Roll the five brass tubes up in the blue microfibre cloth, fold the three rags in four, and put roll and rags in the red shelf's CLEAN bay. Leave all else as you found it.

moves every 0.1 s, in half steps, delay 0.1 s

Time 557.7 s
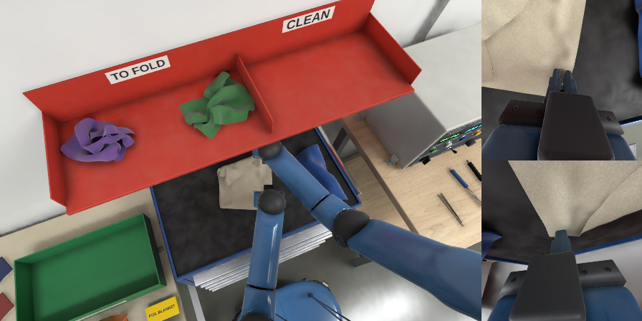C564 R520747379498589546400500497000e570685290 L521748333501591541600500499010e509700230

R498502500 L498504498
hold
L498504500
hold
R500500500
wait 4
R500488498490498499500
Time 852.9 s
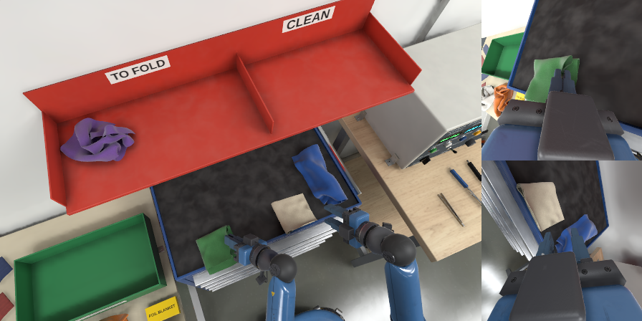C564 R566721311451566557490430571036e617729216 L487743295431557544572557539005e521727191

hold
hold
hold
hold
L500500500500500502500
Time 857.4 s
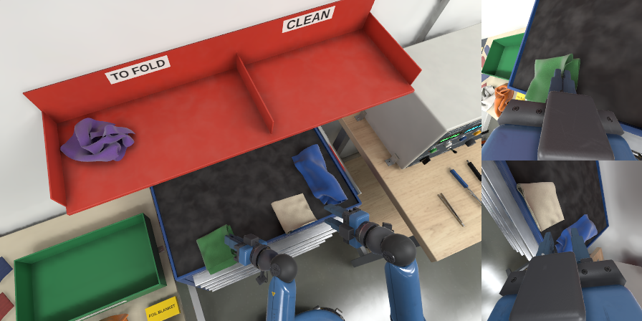C564 R566721311451566557490430571036e617729216 L487743295430556544572558539006e521727191

hold
hold
hold
hold
hold
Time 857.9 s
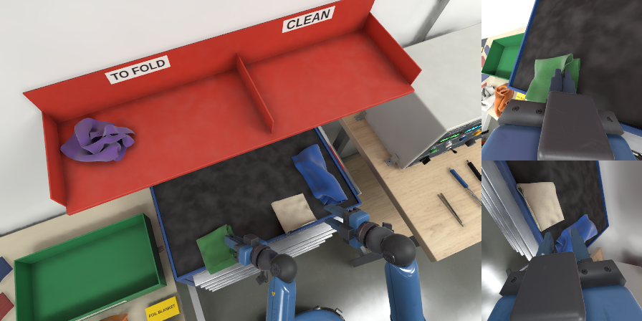C564 R566721311451566557490430571036e617729216 L487743295430556544572558539006e521727191

hold
hold
hold
hold
hold
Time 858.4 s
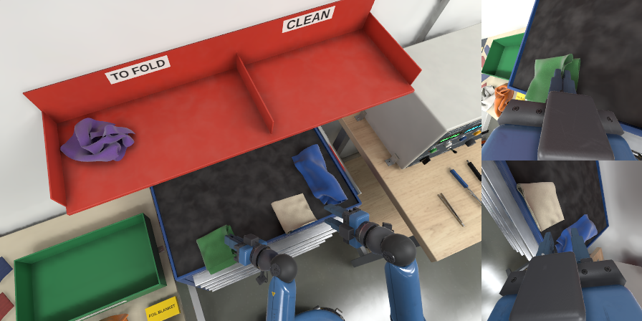C564 R566721311451566557490430571036e617729216 L487743295430556544572558539005e521727191

hold
hold
hold
hold
hold
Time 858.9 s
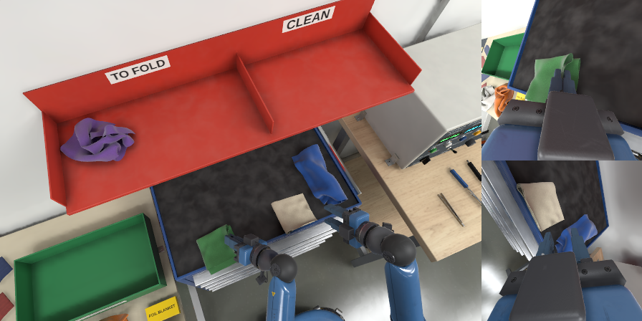C564 R566721311451566557490430571036e617729216 L487743295430556544572558539005e521727191

hold
hold
hold
hold
hold
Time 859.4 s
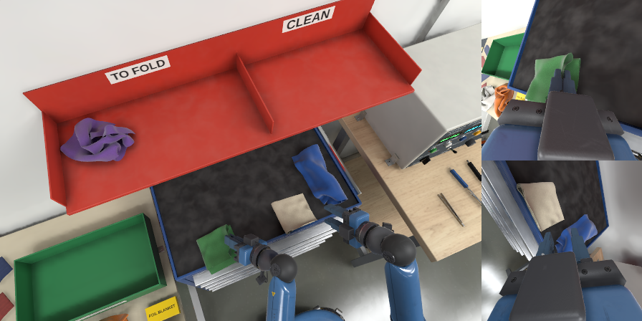C564 R566721311451566557490430571036e617729216 L487743295430556544572558539006e521727191

hold
hold
hold
hold
hold
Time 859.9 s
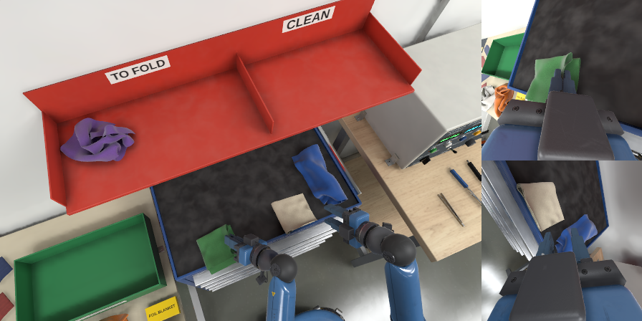C564 R566721311451566557490430571036e617729216 L487743295430556544572558539006e521727191

hold
hold
hold
hold
hold
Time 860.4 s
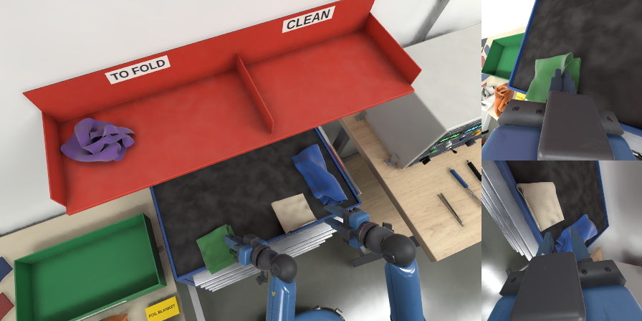C564 R566721311451566557490430571036e617729216 L487743295430556544572558539005e521727191

hold
hold
hold
hold
hold
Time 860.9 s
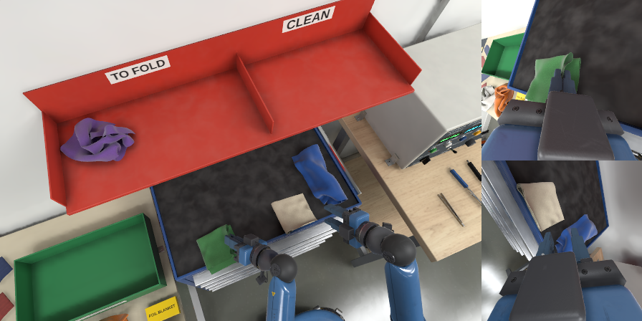C564 R566721311451566557490430571036e617729216 L487743295430556544572558539005e521727191

hold
hold
hold
hold
hold
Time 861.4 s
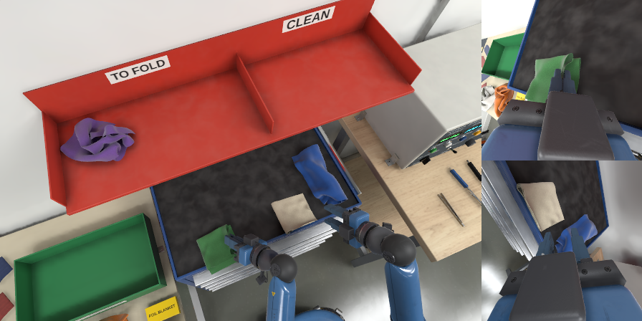C564 R566721311451566557490430571036e617729216 L487743295430556544572558539006e521727191

hold
hold
hold
hold
hold
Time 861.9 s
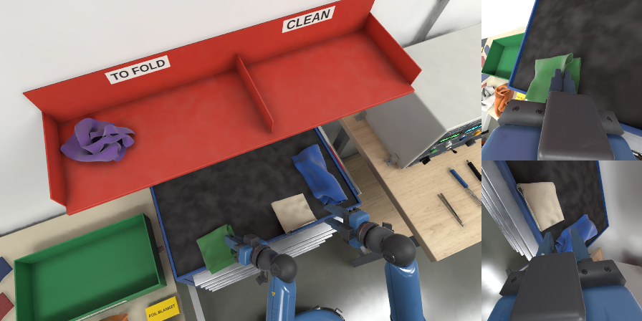C564 R566721311451566557490430571036e617729216 L487743295430556544572558539006e521727191

hold
hold
hold
hold
hold
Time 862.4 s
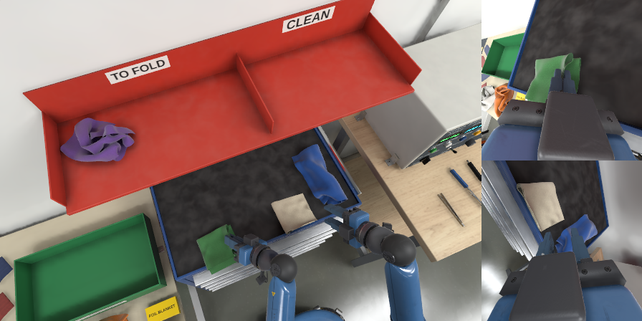C564 R566721311451566557490430571036e617729216 L487743295430556544572558539005e521727191

hold
hold
hold
hold
hold
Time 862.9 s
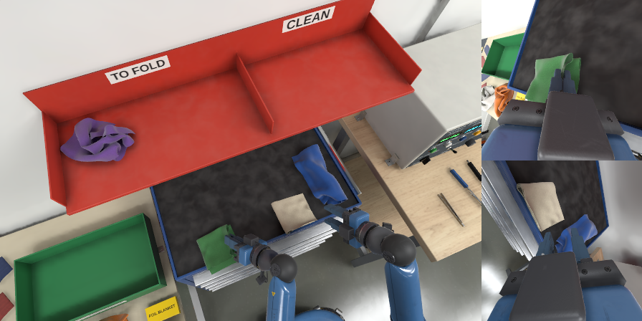C564 R566721311451566557490430571036e617729216 L487743295430556544572558539006e521727191

hold
hold
hold
hold
hold
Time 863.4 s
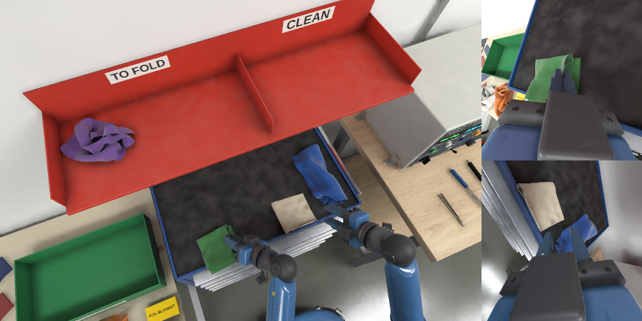C564 R566721311451566557490430571036e617729216 L487743295430556544572558539005e521727191

hold
hold
hold
hold
hold
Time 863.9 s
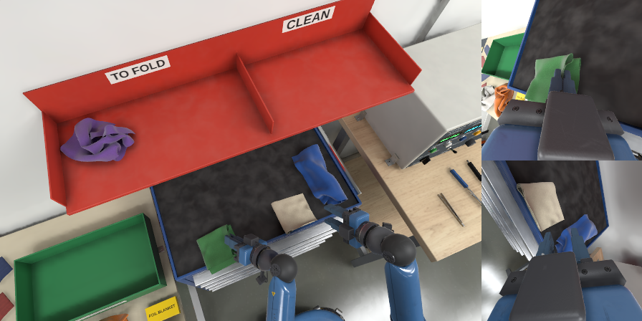C564 R566721311451566557490430571036e617729216 L487743295430556544572558539006e521727191

hold
hold
hold
hold
hold
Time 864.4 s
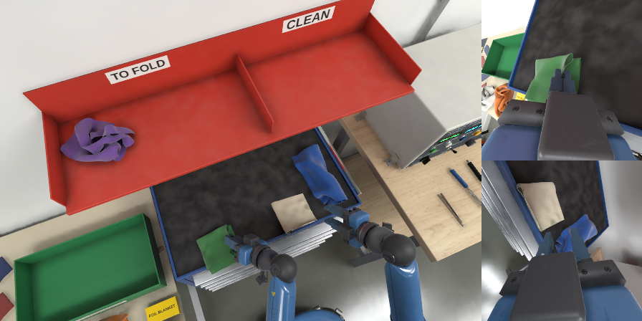C564 R566721311451566557490430571036e617729216 L487743295430556544572558539006e521727191

hold
hold
hold
hold
hold
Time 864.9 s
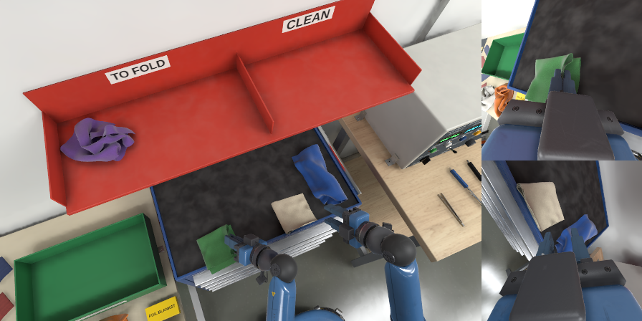C564 R566721311451566557490430571036e617729216 L487743295430556544572558539006e521727191

hold
hold
hold
hold
hold
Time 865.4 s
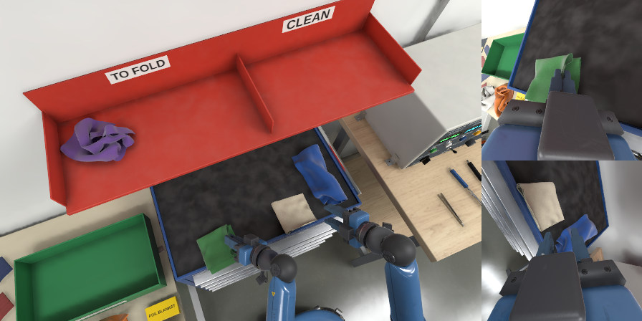C564 R566721311451566557490430571036e617729216 L487743295430556544572558539006e521727191

hold
hold
hold
hold
hold
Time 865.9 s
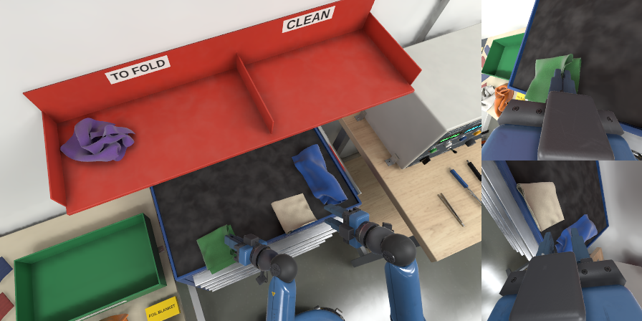C564 R566721311451566557490430571036e617729216 L487743295430556544572558539006e521727191

hold
hold
hold
hold
L504502502
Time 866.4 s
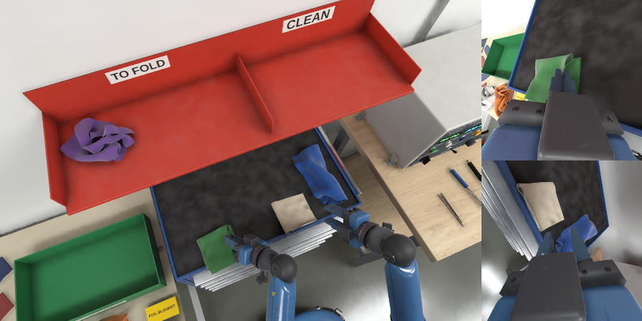C564 R566721311451566557490430571036e617729216 L487743295430556544572558539006e521727191

L509504505502498500500
L509502505
L504500502
hold
hold
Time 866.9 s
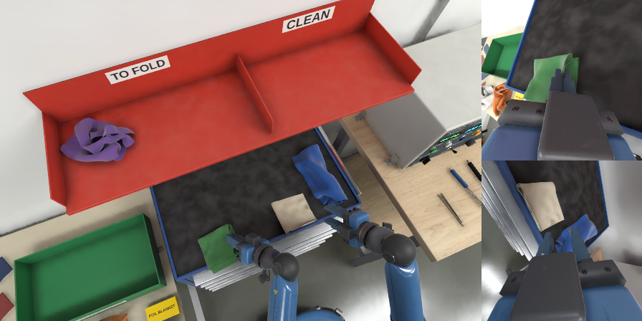C564 R566721311451566557490431571036e617729216 L489743296430556544571557541005e522727192

hold
hold
hold
L500500500
hold
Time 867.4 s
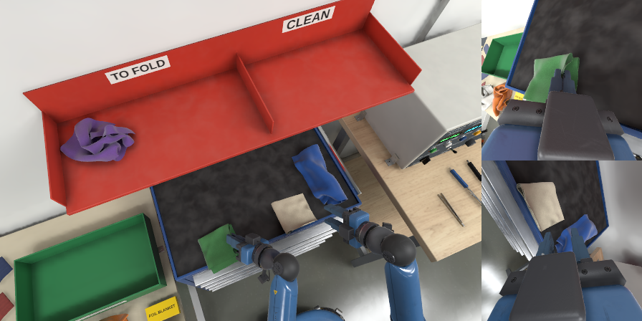C564 R566721311451566557490430571036e617729216 L489743296430556544571557541005e522727192

hold
hold
hold
hold
hold
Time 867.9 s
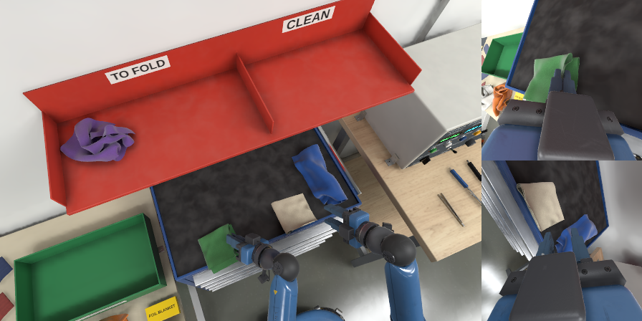C564 R566721311451566557490430571036e617729216 L489743296430556544571557541006e522727192

hold
hold
hold
hold
hold
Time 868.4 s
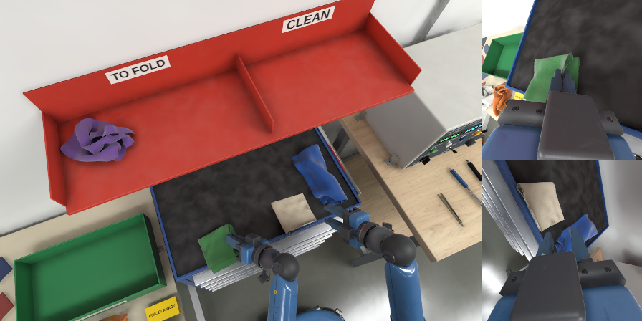C564 R566721311451566557490430571036e617729216 L489743296430556544571557541006e522727192

hold
hold
hold
hold
hold
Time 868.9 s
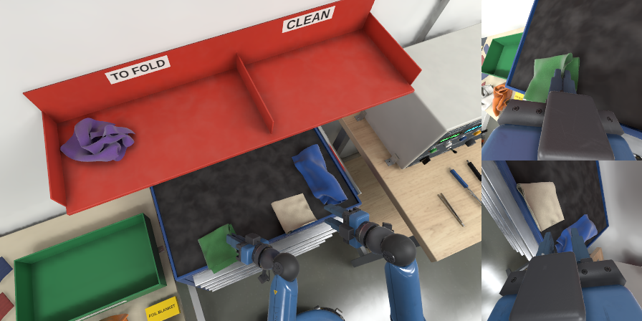C564 R566721311451566557490430571036e617729216 L489743296430556544571557541005e522727192

hold
hold
hold
hold
hold
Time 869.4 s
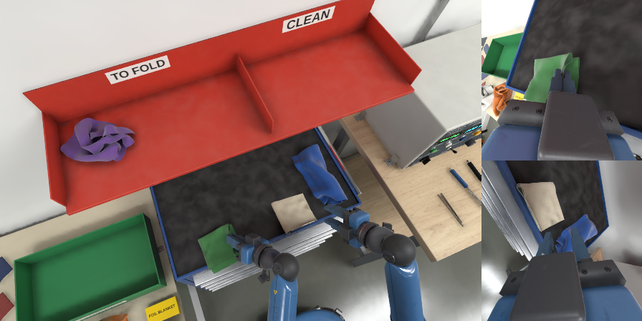C564 R566721311451566557490430571036e617729216 L489743296430556544571557541005e522727192

hold
hold
hold
hold
hold
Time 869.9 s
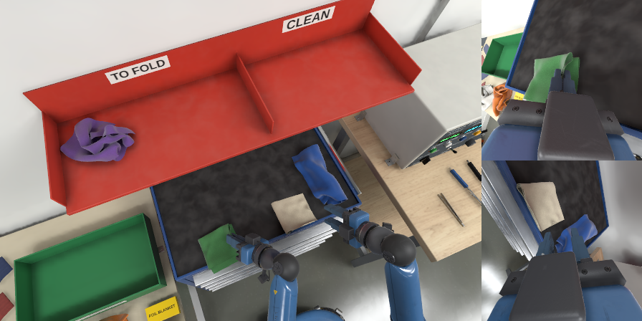C564 R566721311451566557490430571036e617729216 L489743296430556544571557541005e522727192

hold
hold
hold
hold
hold
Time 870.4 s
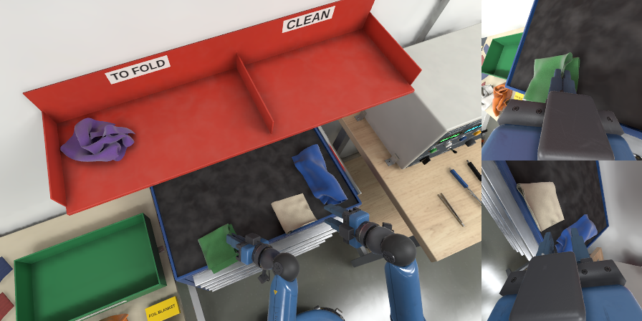C564 R566721311451566557490430571036e617729216 L489743296430556544571557541005e522727192

hold
hold
hold
hold
hold
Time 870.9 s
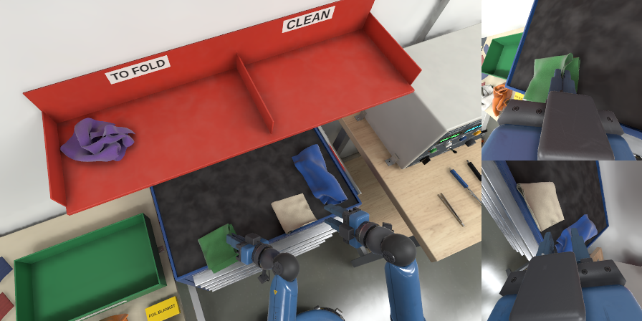C564 R566721311451566557490430571036e617729216 L489743296430556544571557541005e522727192

hold
hold
hold
hold
hold
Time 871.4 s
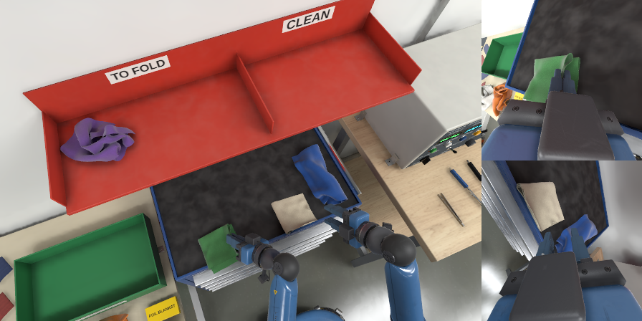C564 R566721311451566557490430571036e617729216 L489743296430556544571557541005e522727192

hold
hold
hold
hold
hold
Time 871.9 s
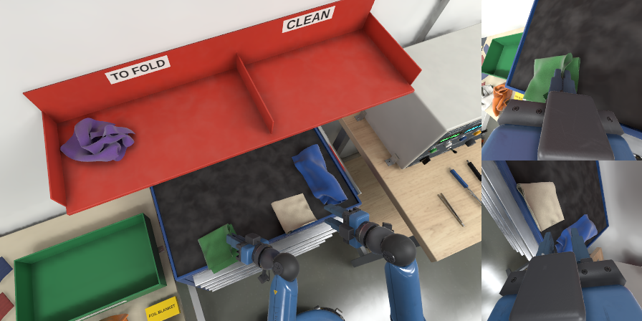C564 R566721311451566557490430571036e617729216 L489743296430556544571557541005e522727192

hold
hold
hold
hold
hold
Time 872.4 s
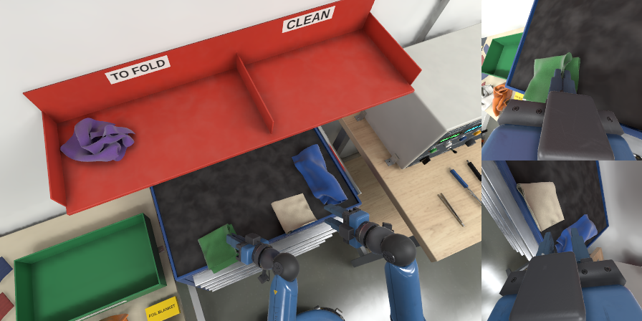C564 R566721311451566557490430571036e617729216 L489743296430556544571557541005e522727192

hold
hold
hold
hold
hold
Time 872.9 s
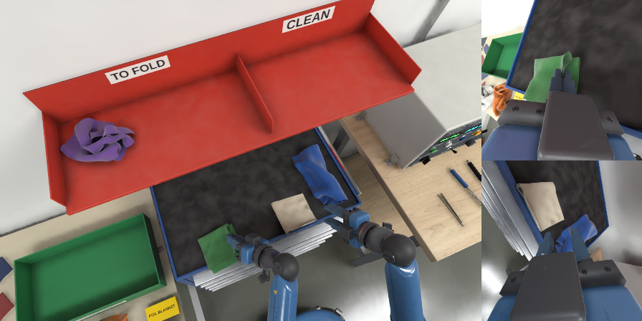C564 R566721311451566557490430571036e617729216 L489743296430556544571557541005e522727192

hold
hold
hold
hold
L506500501
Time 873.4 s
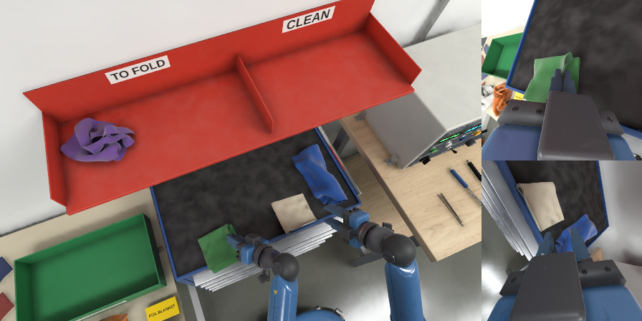C564 R566721311451566557490430571036e617729216 L489743296430556544571557541005e522727192

L512500505
L519498508
L523498510
L525500512
L527500512500502500500
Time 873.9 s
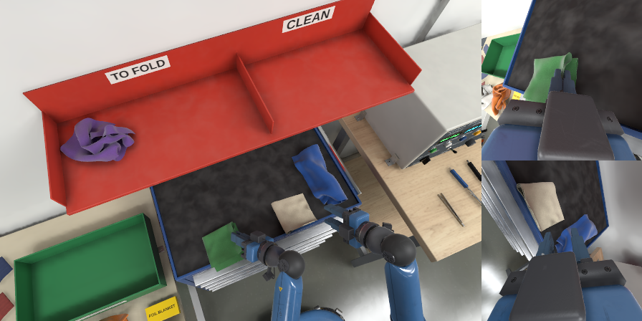C564 R566721311451566557490430571036e617729216 L493743298430556544571557541006e523726194

L525498510
L525498510
L525500512
L525500512
L521498508
